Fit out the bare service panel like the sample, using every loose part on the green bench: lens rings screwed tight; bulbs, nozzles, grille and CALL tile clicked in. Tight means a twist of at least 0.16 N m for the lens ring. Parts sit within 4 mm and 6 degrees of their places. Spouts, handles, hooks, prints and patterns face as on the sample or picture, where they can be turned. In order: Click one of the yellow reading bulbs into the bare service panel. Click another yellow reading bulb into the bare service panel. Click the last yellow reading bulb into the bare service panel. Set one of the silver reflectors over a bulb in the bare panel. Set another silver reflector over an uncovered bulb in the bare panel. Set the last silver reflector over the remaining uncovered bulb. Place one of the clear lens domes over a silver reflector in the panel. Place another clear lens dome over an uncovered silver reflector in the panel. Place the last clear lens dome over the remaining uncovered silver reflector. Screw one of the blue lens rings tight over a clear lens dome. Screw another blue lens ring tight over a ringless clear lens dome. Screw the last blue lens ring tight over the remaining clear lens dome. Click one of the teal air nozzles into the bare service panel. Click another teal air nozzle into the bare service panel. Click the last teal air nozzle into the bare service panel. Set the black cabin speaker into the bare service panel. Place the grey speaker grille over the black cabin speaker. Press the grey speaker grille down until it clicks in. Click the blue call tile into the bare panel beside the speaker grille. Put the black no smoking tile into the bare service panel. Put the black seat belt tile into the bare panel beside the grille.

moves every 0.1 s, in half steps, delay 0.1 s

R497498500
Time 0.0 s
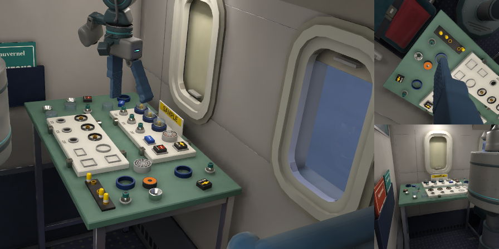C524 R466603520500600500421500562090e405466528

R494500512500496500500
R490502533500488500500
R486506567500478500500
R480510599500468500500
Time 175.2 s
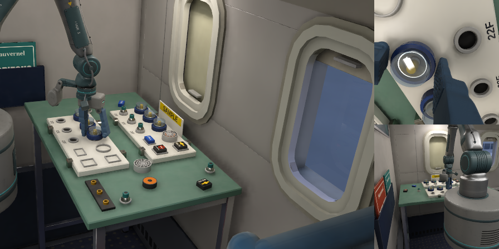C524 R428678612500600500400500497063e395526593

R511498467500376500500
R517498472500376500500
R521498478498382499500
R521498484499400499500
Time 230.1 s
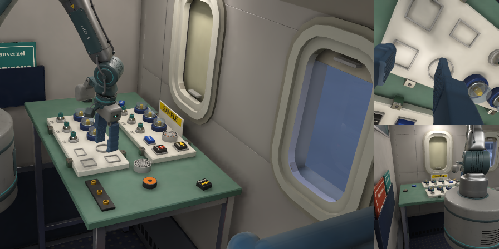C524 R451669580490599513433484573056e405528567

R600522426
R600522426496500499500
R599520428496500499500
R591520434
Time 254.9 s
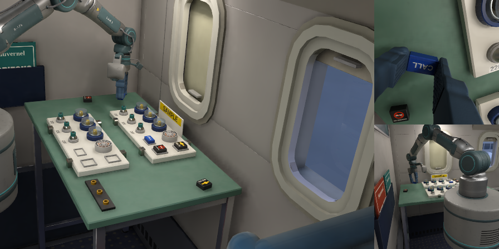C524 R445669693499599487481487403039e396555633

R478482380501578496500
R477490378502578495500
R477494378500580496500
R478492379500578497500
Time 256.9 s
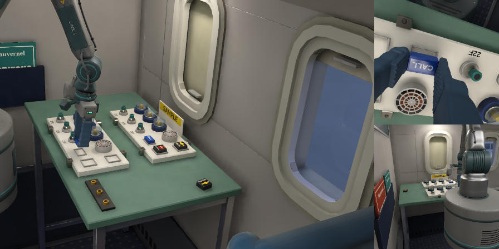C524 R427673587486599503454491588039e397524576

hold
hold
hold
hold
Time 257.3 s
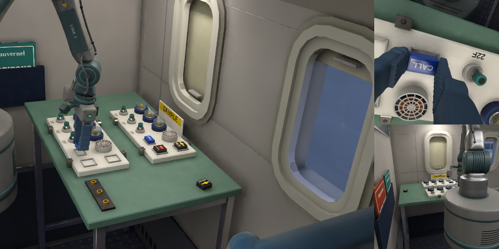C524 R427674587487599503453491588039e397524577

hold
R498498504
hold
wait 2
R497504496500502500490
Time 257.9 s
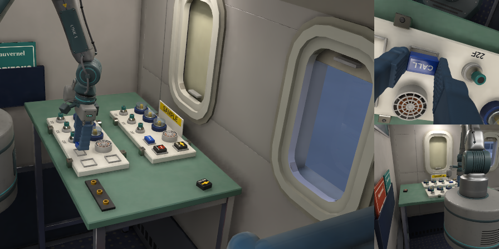C524 R427674588487599503453491588039e397524577

R498510495
R498512495
R498510499
R500504504
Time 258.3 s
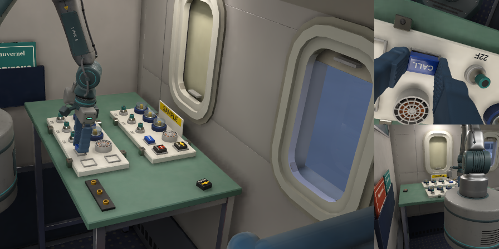C524 R427676587486599503454491588038e399525577

R500502509501500498500
R499500506507500495500
R499502502514500491500
R499502497516500491500
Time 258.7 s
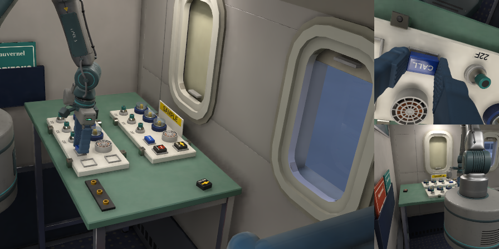C524 R427677588489599508454488588038e400525576

R498502495511500492500
R497500496507500495500
hold
hold
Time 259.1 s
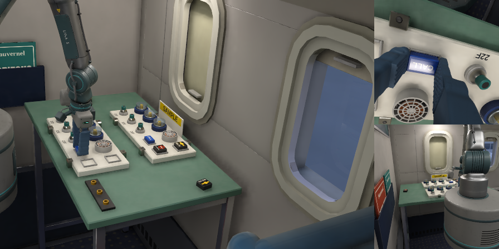C524 R427677587493599514453485587038e399525573

hold
R498506499
R498510499
R498514499
R498518499
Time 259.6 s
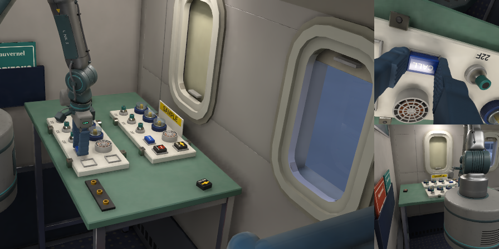C524 R427678587493599513453485587038e400525573

hold
hold
R499510497
R499504497
R499500497
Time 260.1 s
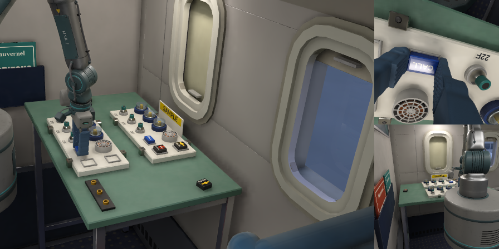C524 R427678587493599514453485587038e400525573

R499498497
hold
hold
R498498499500500500500
hold
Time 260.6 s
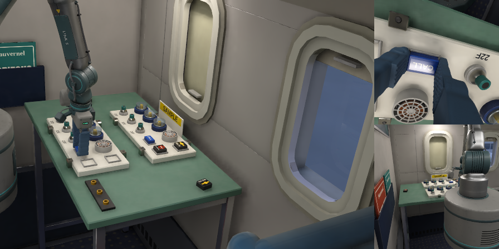C524 R427678587493599514453484587038e400525573

hold
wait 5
R498498499500500500510
R498498499500500500509
R498498499498500499500
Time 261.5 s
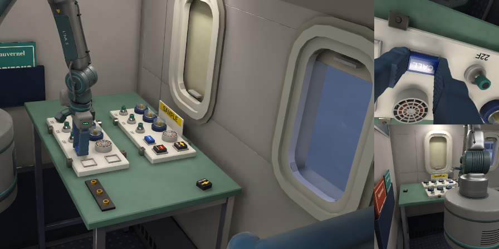C524 R427678587493599514453484587039e400525573

R499498497
hold
R498498499
R497496501
hold
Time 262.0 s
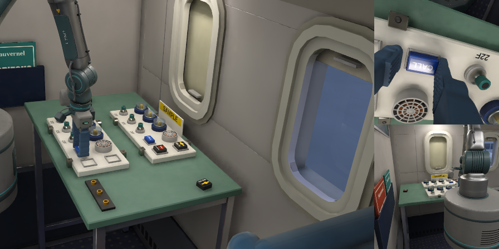C524 R427678587493599514453485587048e399525573

hold
hold
hold
R497496501
R497478501
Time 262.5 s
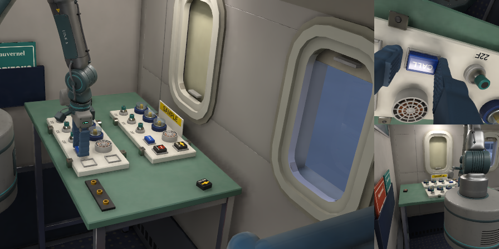C524 R427677588493599514453485587048e399524573

R496458507500498500500
R491440538498488499500
R485440574498478499500
R480458606499468497500
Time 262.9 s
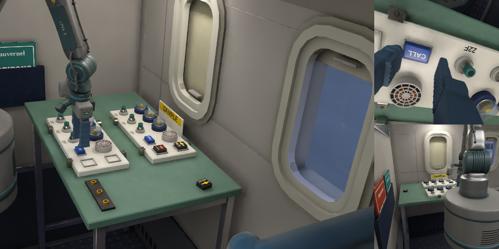C524 R425668594493599512447486583048e389519576

R478478619499462497500
R477492627500460497500
R475498627498458499500
R474500628500458500500
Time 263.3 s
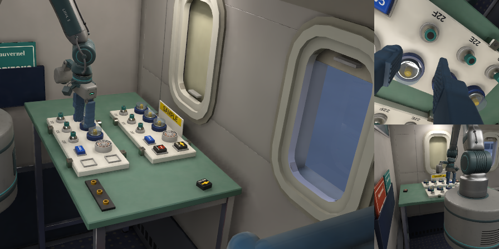C524 R421665619492599508426489567048e384519589

R476500629501460499500
R476500630502460499500
R475500628502460499500
R476500627503458501500
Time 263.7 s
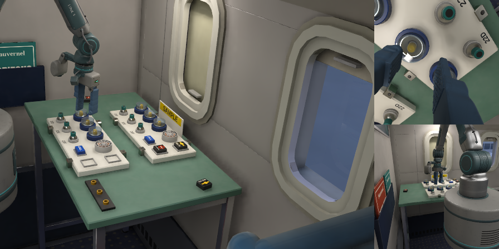C524 R416665644491600504411490544048e382523603

R477500627503460501500
R476500628501460502500
R477500629501460502500
R476500628500458502500
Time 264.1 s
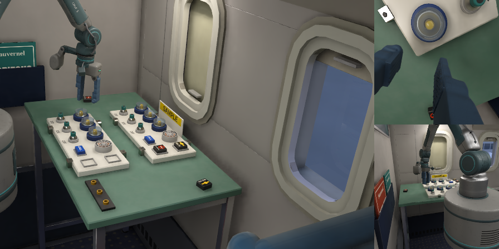C524 R411665670490599501402490517048e381530617

R477500626502458502500
R476502625502460502500
R477508625502462502500
R479530613502464502500
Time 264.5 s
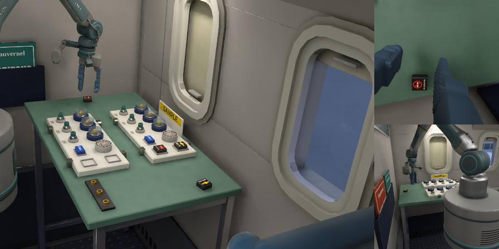C524 R406666695489599498401489489048e379541632

R484550593502470502500
R491558553502482502500
R496552520
R500532500
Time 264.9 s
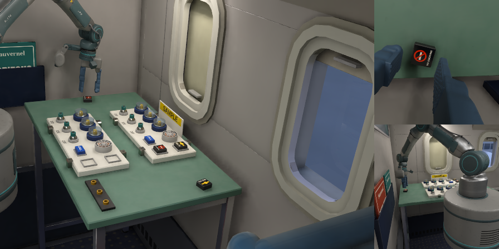C524 R404676709488599496404487475048e380554642

R501512496502500499500
R501498498
hold
hold
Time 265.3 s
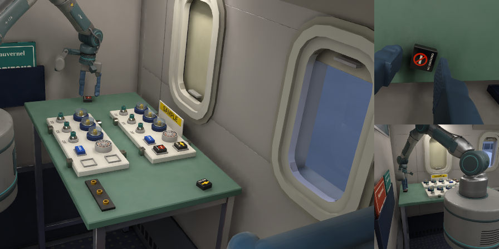C524 R404678708489599497404488475048e380555643

hold
hold
R502496494
hold
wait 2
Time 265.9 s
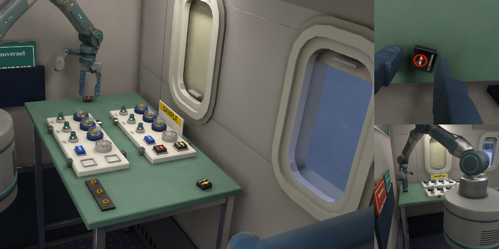C524 R404678708489599497404488475048e380555642

R497502497
R495508497
R495516497
R499520498502500501494
R502518499
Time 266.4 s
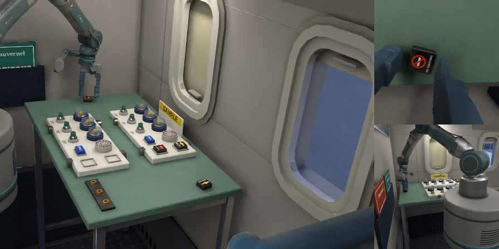C524 R404680708489599497404488475048e380556643

R505512497
R502504499
hold
hold
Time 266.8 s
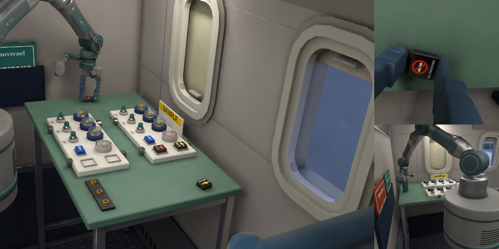C524 R405683708488599497404488475042e381557644

R499496498500500500490
hold
hold
hold
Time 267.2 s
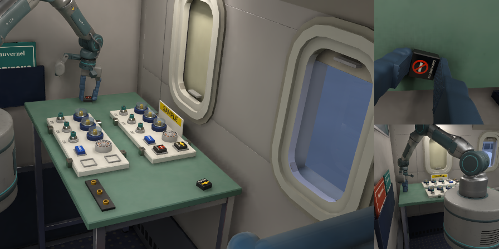C524 R404683708488599497404488475035e381557644

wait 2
R499478498
R499454496
R503422480500498500500
R509412459
R516426424499496502500
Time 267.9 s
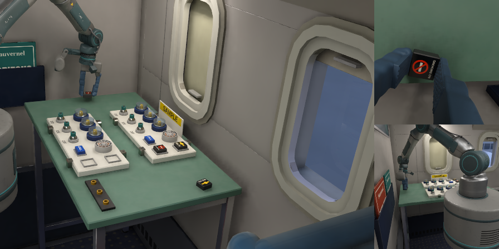C524 R405673706488599497404488474035e380549638

R521454392499494502500
R527480373499494502500
R527490370499494502500
R527496370499494504500
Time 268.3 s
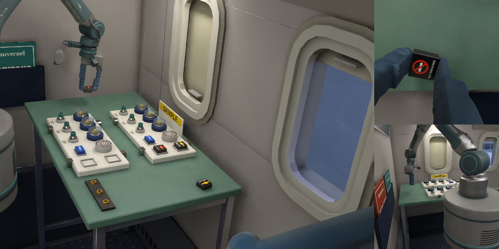C524 R409665685487599498405487471035e381536625

R526496370499494502500
R526496370499494502500
R525498369499494502500
R526498369499494502500
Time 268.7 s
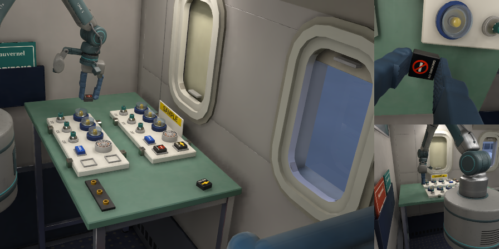C524 R415665660486599498407486467035e385529611

R528498370499494502500
R526496371499494502500
R526496371499494502500
R527496371499492502500
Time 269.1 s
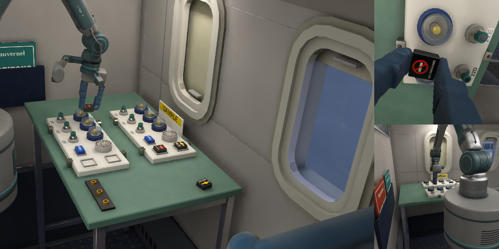C524 R420665634484599498408484463035e388524598

R527498369499492502500
R528498371499494502500
R526498372499494502500
R527498372497494501500
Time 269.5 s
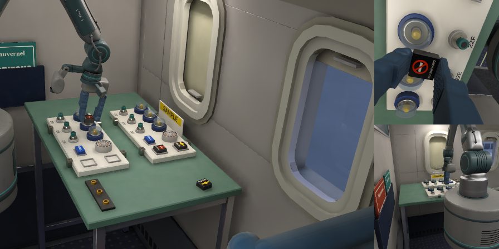C524 R426665609482598499410483459035e391522585

R528498372497494501500
R529500372499494502500
R528504373499494502500
R525516376499494502500
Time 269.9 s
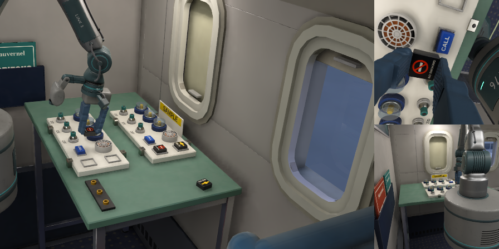C524 R431665583481598499413482455035e394522573

R522528390497494501500
R516540425
R509542462
R502530488498498499500
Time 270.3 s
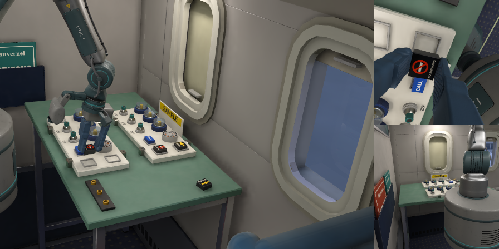C524 R435671564479598498414481452035e402526565

hold
hold
hold
hold
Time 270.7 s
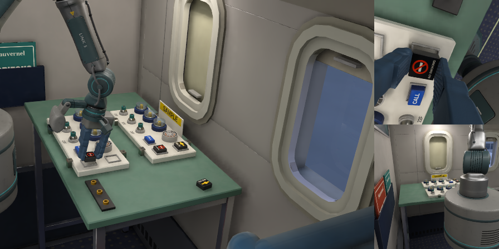C524 R436674564480598497414481452035e403527565

hold
R499498502
R498498504
hold
R496498503
hold
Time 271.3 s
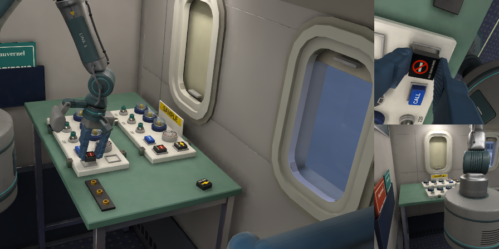C524 R436674564480598497414481452035e404527565

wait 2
R496504500
R494510499500502500500
R496512500
R497508501
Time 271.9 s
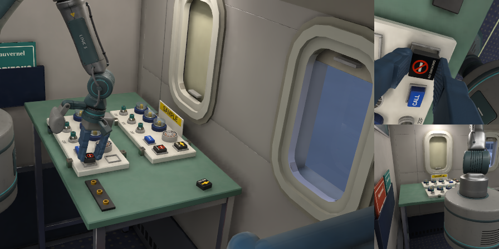C524 R435676564480598498414481453035e405528565

R503504499
R505502498499500497500
R504504497498500492500
R500508500496500486500
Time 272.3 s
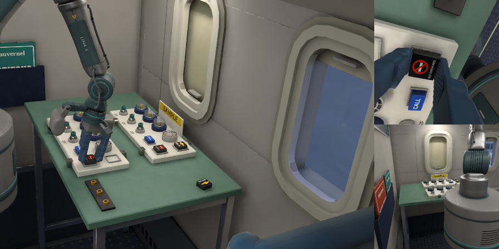C524 R436677564481598497414482453035e405529565

R497508501494500486500
R495510502497500489500
hold
R496504503499500497500
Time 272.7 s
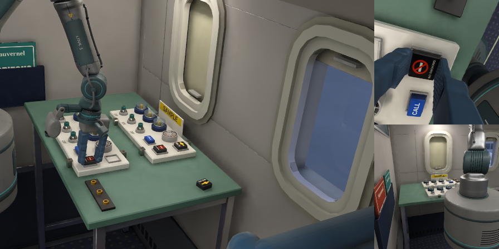C524 R436678564490599495413488453035e404527566

hold
hold
R497502501500500500510
R496498500500500500508
hold
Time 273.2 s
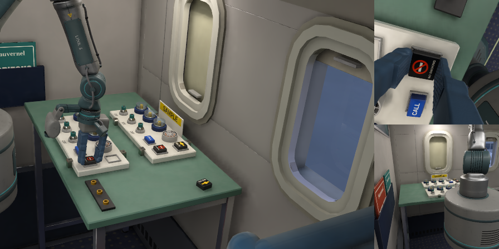C524 R436678564490599494412488453038e404527566

R494496499
hold
hold
hold
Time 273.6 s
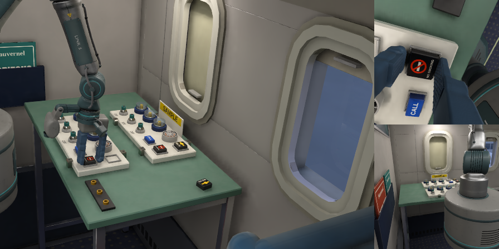C524 R435678563490599494412488453043e403527566

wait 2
R502478501500502500500
R511458501500506500505
R546450499501520498500
R583460496499536497500
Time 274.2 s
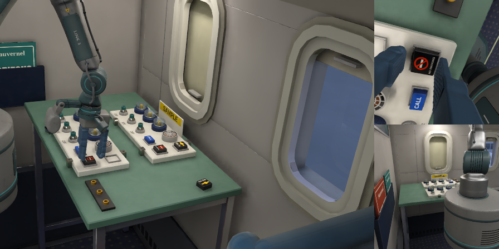C524 R438672563490599495410489458043e400524566

R615480494499548497500
R625498492501552498500
R627510492501554498500
R625512493501554496500
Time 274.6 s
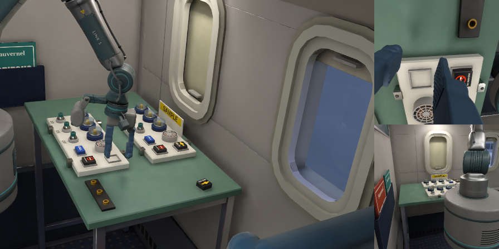C524 R463670562489599499401489491048e410532563

R625512495500556496500
R626512493500556496500
R626512493500554498500
R627514494502554498500
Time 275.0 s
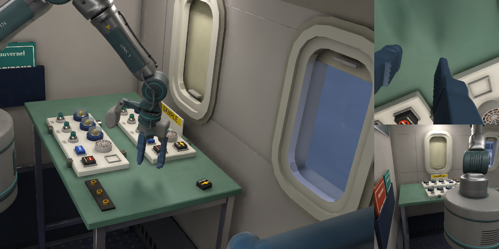C524 R488673561490599503405490529048e423546561

R628514494502554499500
R627514493502554499500
R623512494500552500500
R615512494500550500500
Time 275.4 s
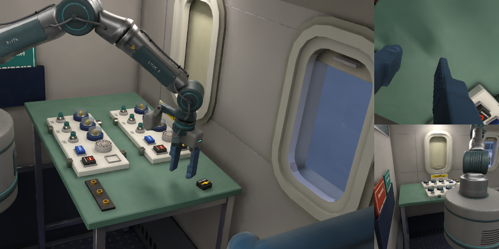C524 R514676559491599507422488562048e436566559

R593512495502540499500
R565510496501528499500
R531502499500514497500
hold
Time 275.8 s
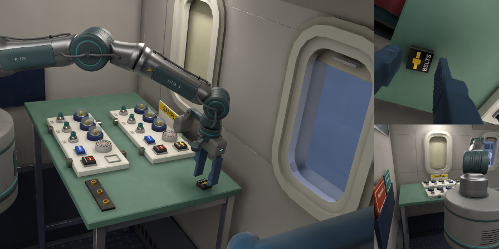C524 R528678559491599509438487577048e442586558

R499496502
hold
hold
R494504501
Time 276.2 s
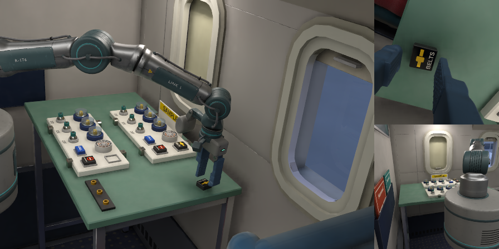C524 R528678559492599509437488577048e442586558

R493510499500498500500
R494516501
R497518500500498500493
R498516499
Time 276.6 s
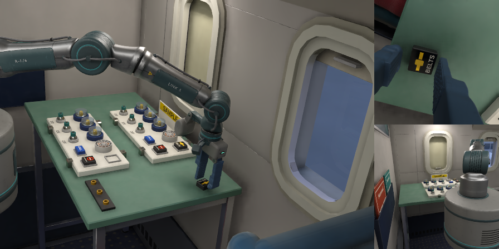C524 R528681559492599509437488576048e443587558

R500512497
hold
hold
R497496500
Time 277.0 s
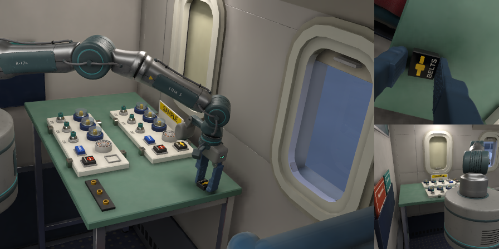C524 R528683558492599509436488576041e443589558

R497496500500500500490
hold
hold
hold
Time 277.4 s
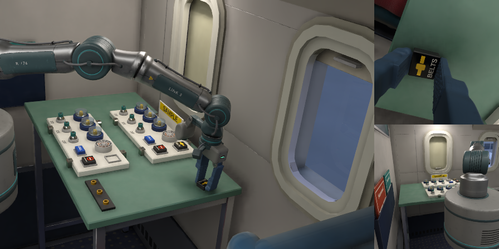C524 R528683558492599509436488576035e443590558

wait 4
R494496500
hold
R494496500
hold
hold
R485482503500496497500
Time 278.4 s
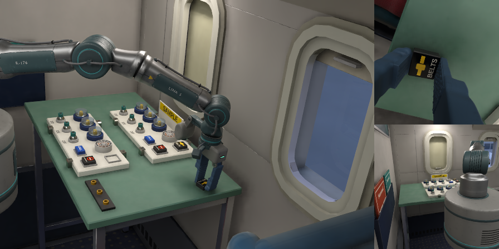C524 R528683558492599509436488576035e443589558

R471468507498486499500
R439458513500470500500
R409466520501454501500
R388474523501444501500
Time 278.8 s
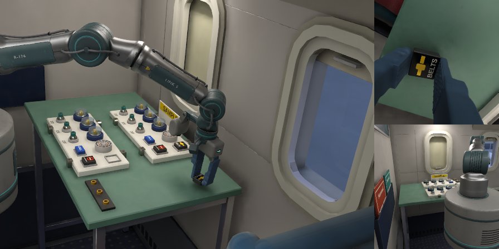C524 R521678560491599508426488567035e438571559

R381480525500440503500
R378486526501438504500
R378488525503438505500
R377488526502438506500
